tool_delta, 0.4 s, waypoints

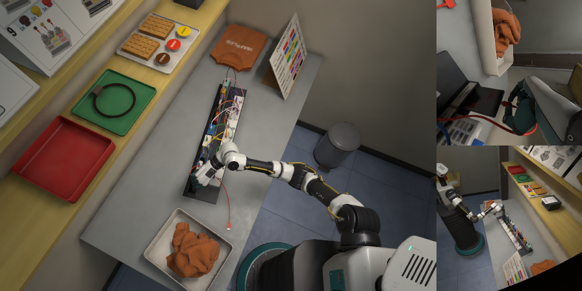R -89 1186 433, -70 69 20, -29 -2 -96, 2, tips 17 34 107, 18 57 109, 7 45 63, -10 43 56, -22 42 51. Base. Camera 1352, 2 89 45, 100 -2 0

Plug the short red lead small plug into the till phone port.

R502500499500489500498t502510495i502490494m500500500r500500500l500500500 B500500500
